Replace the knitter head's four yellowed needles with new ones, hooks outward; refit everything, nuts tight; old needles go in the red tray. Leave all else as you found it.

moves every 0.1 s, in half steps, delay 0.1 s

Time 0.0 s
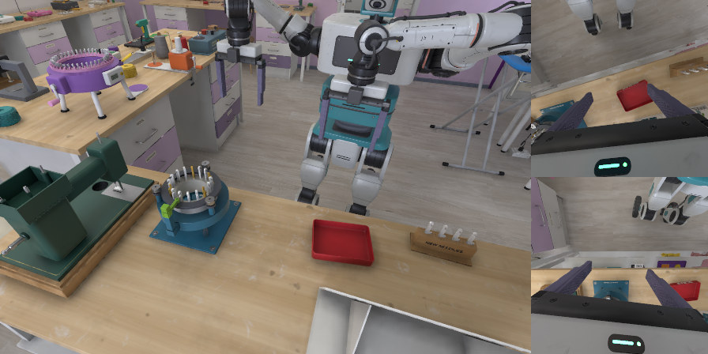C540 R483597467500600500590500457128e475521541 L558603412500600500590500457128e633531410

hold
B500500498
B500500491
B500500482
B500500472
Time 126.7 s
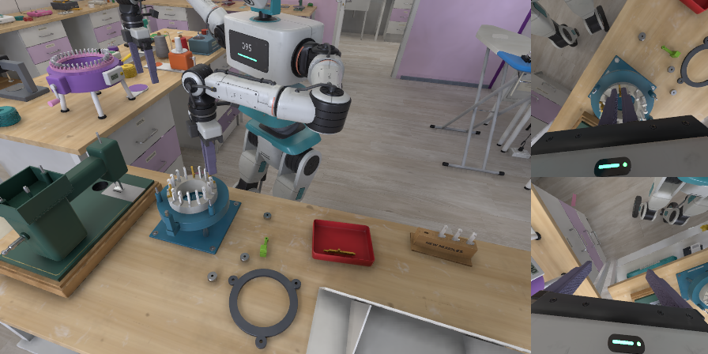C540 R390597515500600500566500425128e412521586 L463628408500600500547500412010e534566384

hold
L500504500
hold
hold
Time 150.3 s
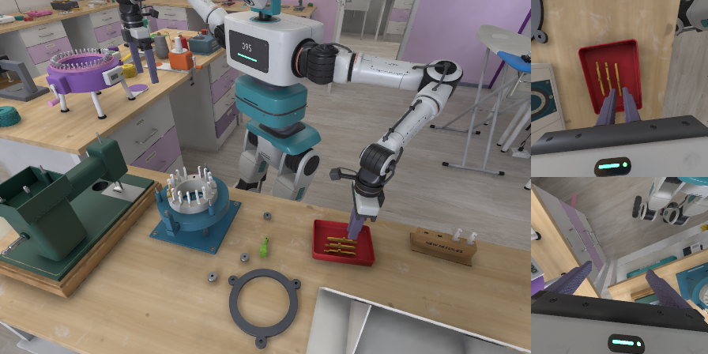C540 R390597515500600500566500425128e412522586 L567656377500600500516500599016e617564431

L594454491500506500500e520494557
L604462489500508500500e514496550
L608466488502508500500e510492541
L610468490502508498500e506492531
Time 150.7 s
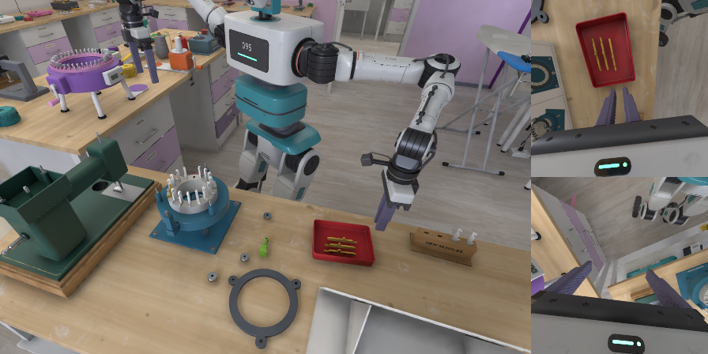C540 R390597515500600500566500425128e412522586 L585647375499600500521501598016e620564440

Re500494500 L608466490500508498500e506496527
L608466488500508498500e504496522
L608468488500508498500e501494506
L608470490500508498500
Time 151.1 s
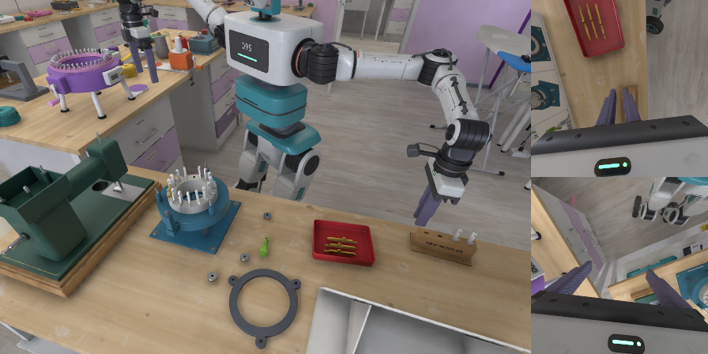C540 R390597515500600500566500425128e412521586 L613638373500600500528500596016e622562447

L606470488500508498500
L598478490500506498500
L570506492500504498500
L540534494500504498500
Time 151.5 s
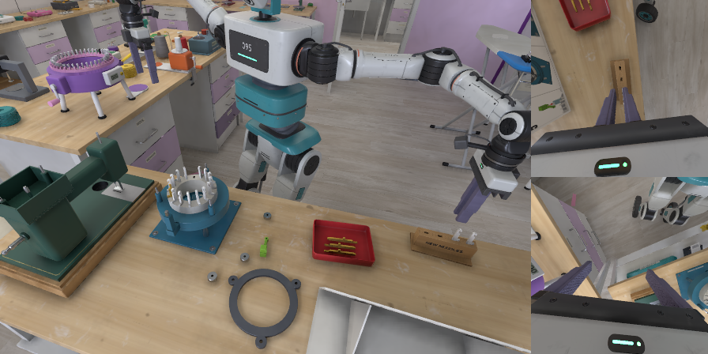C540 R390597515500600500566500425128e412521586 L634633370499600500533500595016e621562444

L516538497
L504526499
L500512500
hold
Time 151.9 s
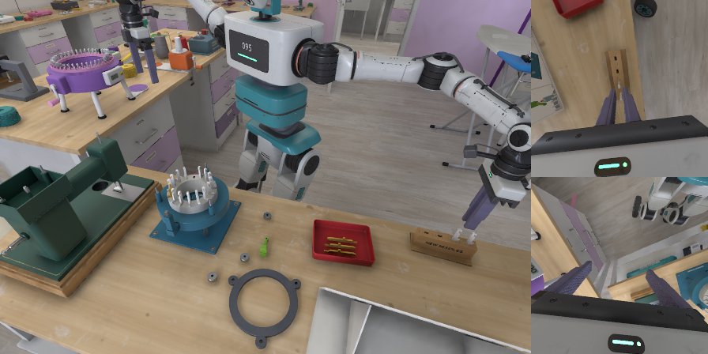C540 R390597515500600500566500425128e412521586 L638640370500600500534500594016e621564443

hold
hold
L500510500
L500520500
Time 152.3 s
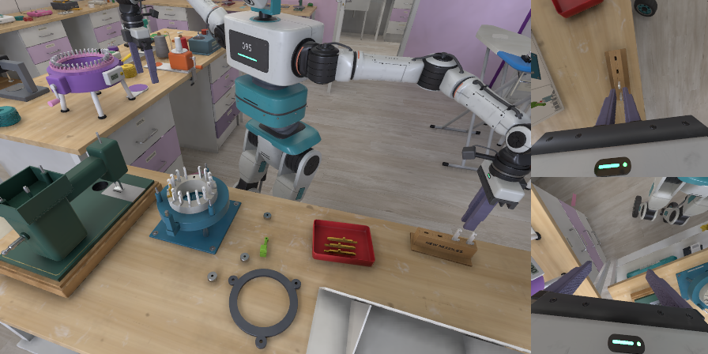C540 R390597515500600500566500425128e412521586 L638641370500600500534500594016e621564443

L498530498
L498534500
L500530500
L500522500
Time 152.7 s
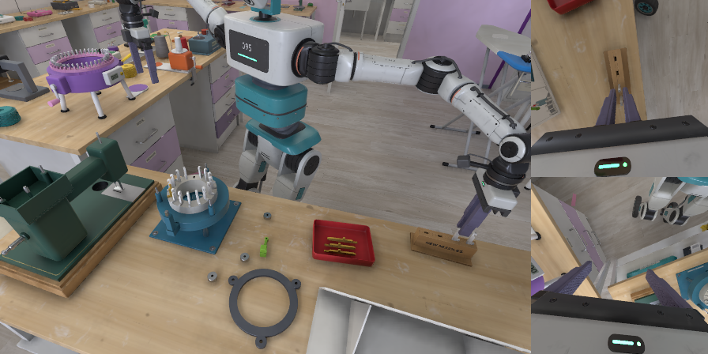C540 R390597515500600500566500425128e412521586 L638647370500600500534500594016e621566442

L500512500
hold
hold
L500500500500500500484
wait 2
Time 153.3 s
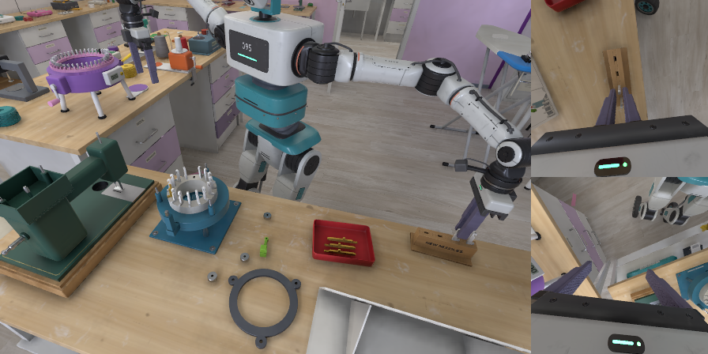C540 R390597515500600500566500425128e412521586 L638649370500600500534500594016e621567442

hold
hold
hold
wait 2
L500488500
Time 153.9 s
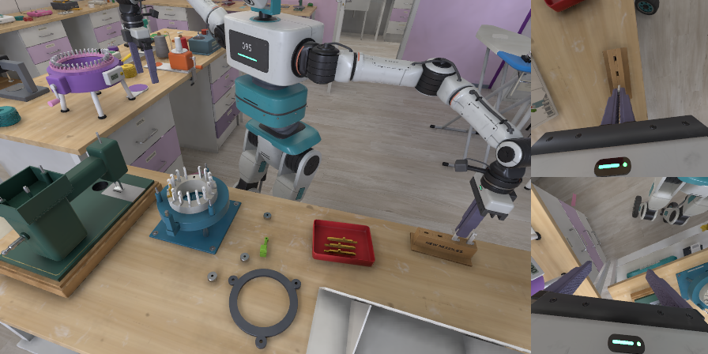C540 R390597515500600500566500425128e412521586 L638649370500600500534500594004e621567442

L500474500
L500454500
L498434500
L493412504500504500500
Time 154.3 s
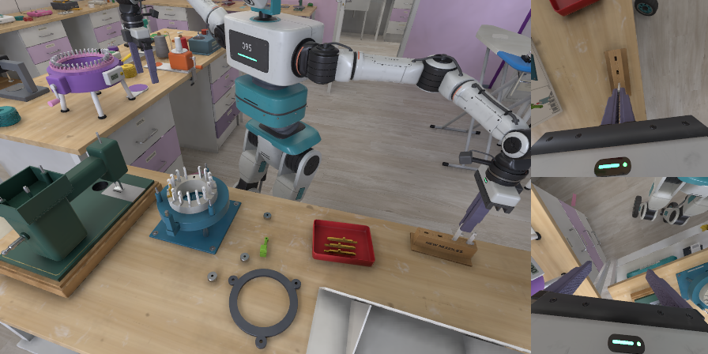C540 R390597515500600500566500425128e412521586 L637639370500600500534500594004e621563443

L479402508502512500500
L447420519502532500500e503478526
L412446530500552500500
L396466538500562502500
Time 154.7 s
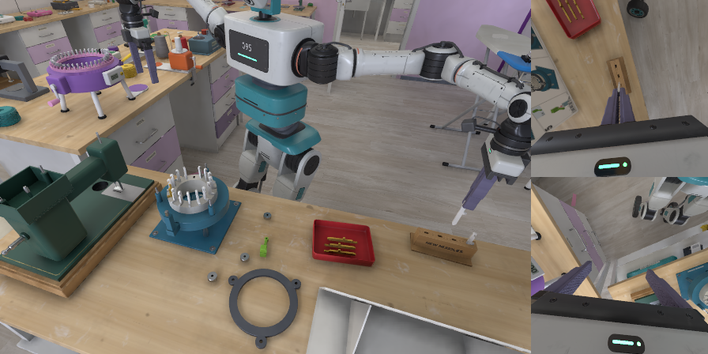C540 R390597515500600500566500425128e412521586 L626622374501600499555500584004e622558449

L388478541502566502500
L386482540502568502500
L386482540502570502500e502508510
L386484540503570504500
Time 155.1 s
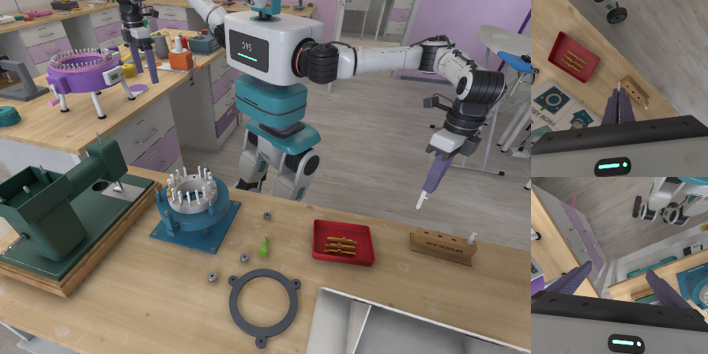C540 R390597515500600500566500425128e412521586 L602617383501600499589499546004e622557455

L385484538503572504500
L383484536502574502500
L383484536500576502500
L383484534502578502500e492508442
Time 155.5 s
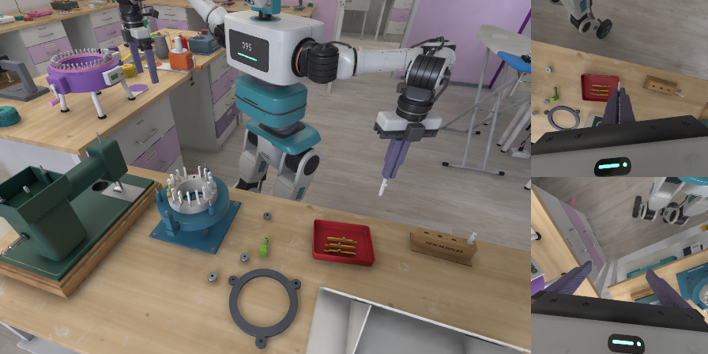C540 R390597515500600500566500425128e412521586 L580613390501600499600499500004e622557452

L382484533502580502500e486490431
L382484531502582502500
L382482531503582504500
L381482529503582504500
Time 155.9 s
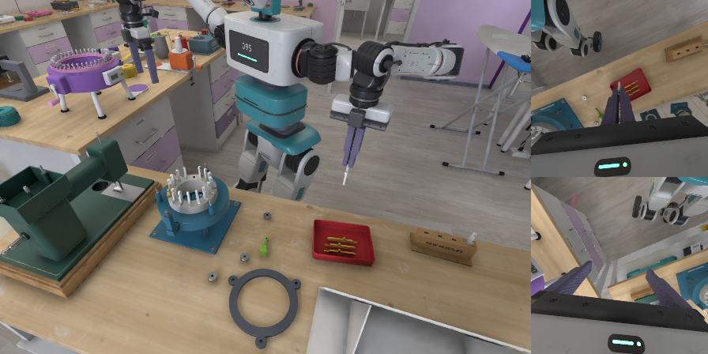C540 R390597515500600500566500425128e412522586 L551609398501600499577499436004e617556431

L381482529502582502500
L383480526500582502500
L382480524500582502500
L382480522502580502500
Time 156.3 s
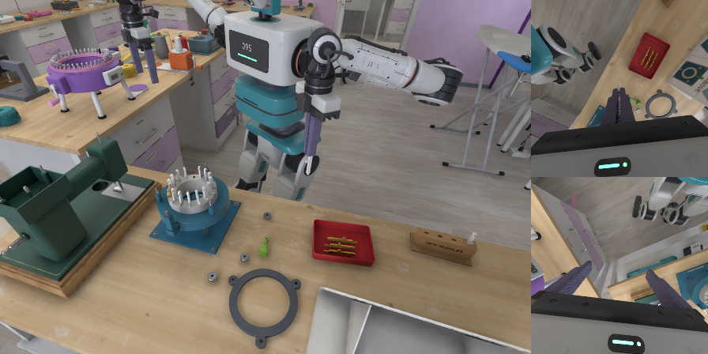C540 R390597515500600500566500425128e412521586 L526604404500600500524500403004e596562402

L382480520500578502500e353526402
Re500498500 L382484520500578502500e357502431
Re500502500 L382488522500578500500e368478454
L382494520498576502500e382460473
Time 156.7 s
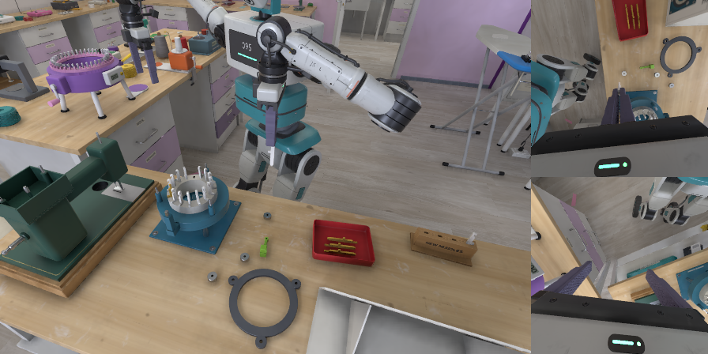C540 R390597515500600500566500425128e412521586 L500601408501600501465501406004e564564385

L380498521501574504500e395450487
L381500518501572504500e400448498
L381504516501572504500e399454507
L380508514499572504500e397472513
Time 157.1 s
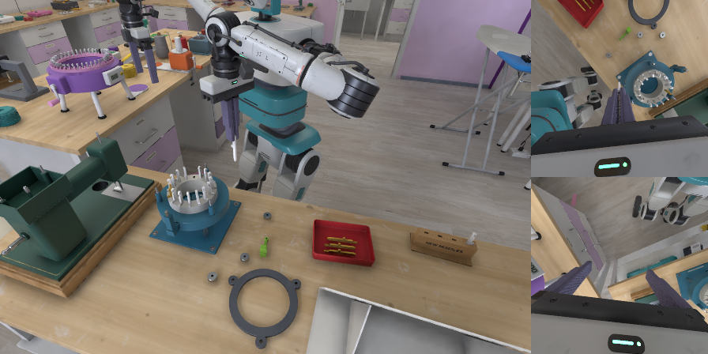C540 R390597515500600500566500425128e413521586 L474601413501600501420501440004e539553384

L380512514499570504500e394488520
L389526515500564502500
L405540514500554502500
L444556507501532504500
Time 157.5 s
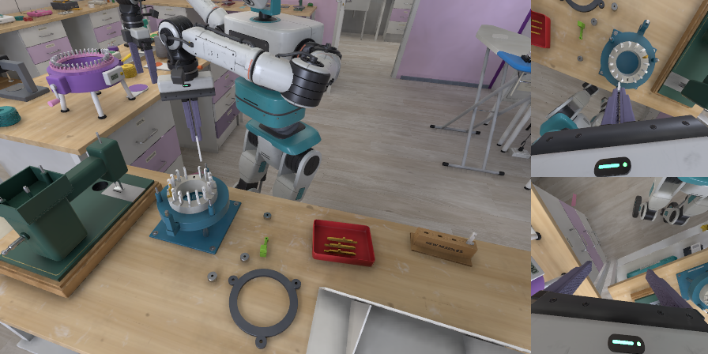C540 R390597515500600500566500425128e413522586 L450606416502600500401502485004e517553389

L482564500501512504500
L497552496
L500534498
L500516500
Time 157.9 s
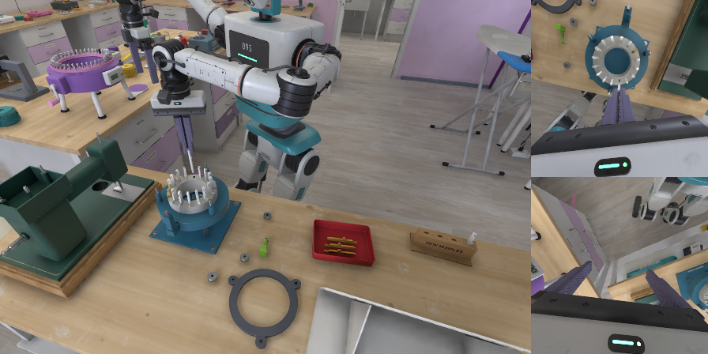C540 R390597515500600500566500425128e413522586 L447616416500600500400500490004e516559389

hold
hold
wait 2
L502506498
L501512496
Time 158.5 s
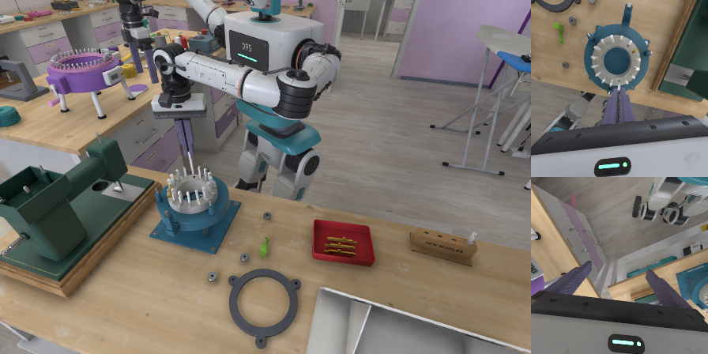C540 R390597515500600500566500425128e413522586 L447617416500600500401500490004e516559389

L501516496
L500516498
L500510500
hold
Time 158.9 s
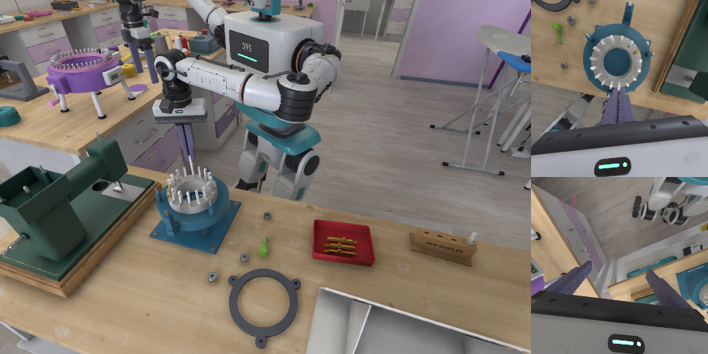C540 R390597515500600500566500425128e413522586 L447620416500600500401500490004e517561389

hold
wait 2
L500510500
L500520500
L500534500e500506500
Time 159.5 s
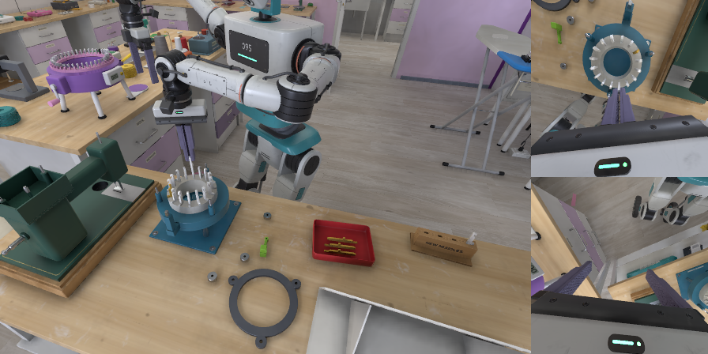C540 R390597515500600500566500425128e413522586 L447621416500600500401500490004e517561389

L500540500e500510500
Re500496500 L500534500
L500524498500500500510
L500516498498500500508
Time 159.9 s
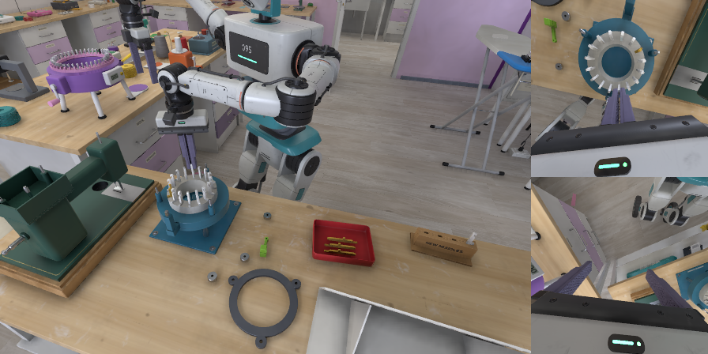C540 R390597515500600500566500425128e413521586 L447629416500600500401500490004e517563388

hold
hold
hold
hold
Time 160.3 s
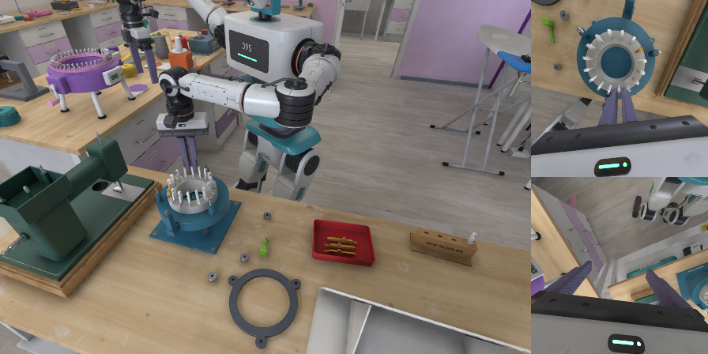C540 R390597515500600500566500425128e413521586 L447630416500600500401500490012e517564388

hold
hold
L500490500
L500478500
L500458500
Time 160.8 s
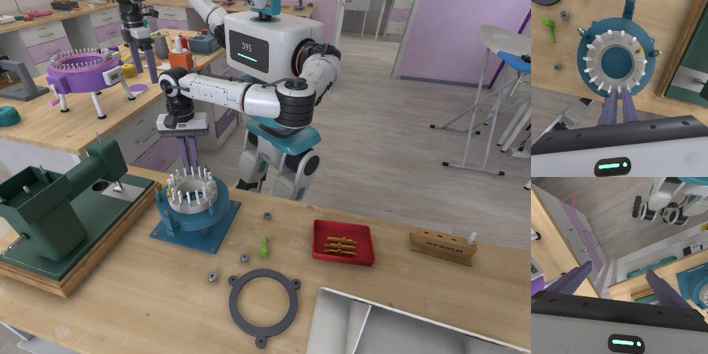C540 R390597515500600500566500425128e413521586 L447629415500600500401500490012e517563388

L497442496500508500503
L487438474500538500500
L474446454502568500500
L467464441500584500495
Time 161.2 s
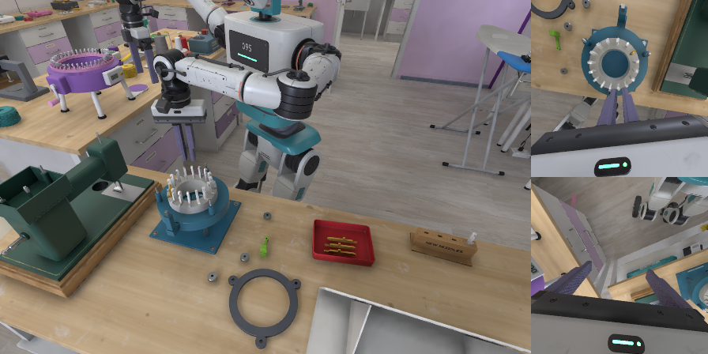C540 R390597515500600500566500425128e413521586 L445617412500600500400500510015e516558389

L465484438500590500500
L467508437500592500500
L467528439498590500500e477512509
L474548452498570502500e483518506
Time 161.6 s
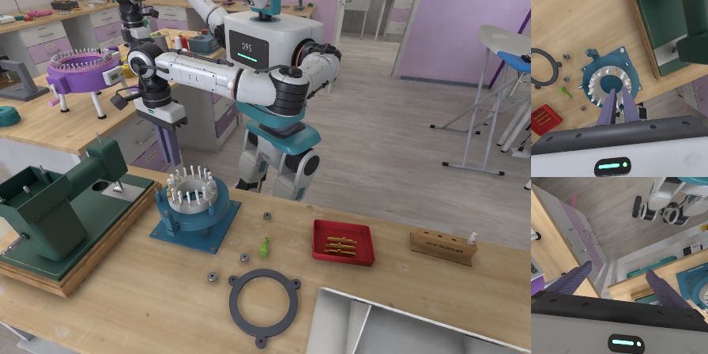C540 R390597515500600500566500425128e412521586 L438615398501600501429500570010e510559392

L483560469498546502500e490526502
L493556485498522502500e500524500
L497542496498506502500
L500528498
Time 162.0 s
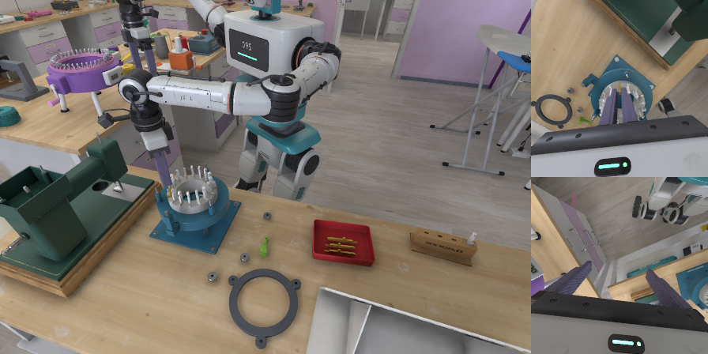C540 R390598515500600500566500425128e413523586 L435627392501600500452500588010e510564392

L500520500500500500490
L500514500500500500500
hold
hold
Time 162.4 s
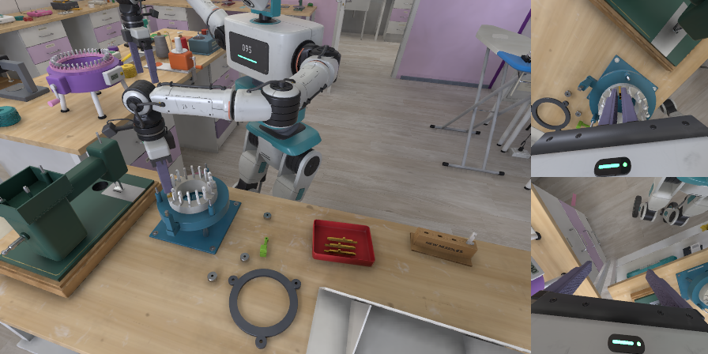C540 R390597515500600500566500425128e413522586 L435630392500600500453500588004e510566392

hold
hold
L500488500
L500474500
L500452502
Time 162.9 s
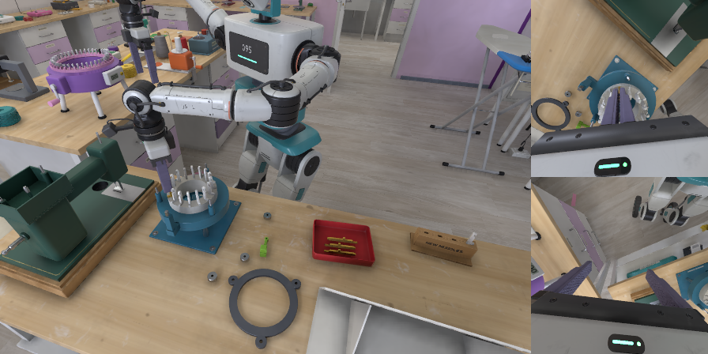C540 R390597515500600500566500425128e413522586 L435629392500600500453500588004e510565392

L500430500
L503408495500496498500
L509396486500488498500
L526410458500466500500e514454499
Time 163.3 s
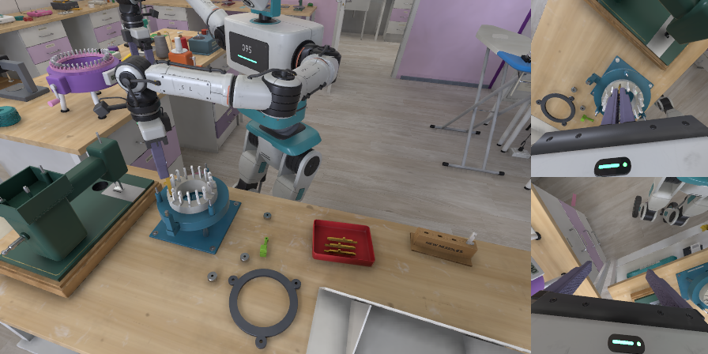C540 R390597515500600500566500425128e413522586 L435611392500600500450500587004e509556393

L546434427500442500500e537462490
L563460411500428500500
L578478412500426500500
L590490422500430500500
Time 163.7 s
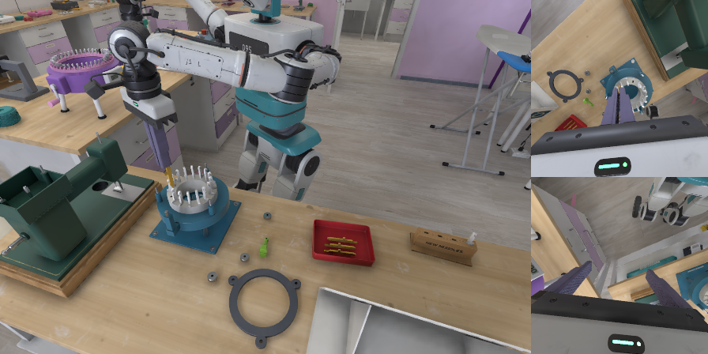C540 R390597515500600500566500425128e413522586 L446599376500600500417500556004e519551389

L600500432500436498500
L607508443500440498500e590506479
L611512455500444498500
L614514466500448500500
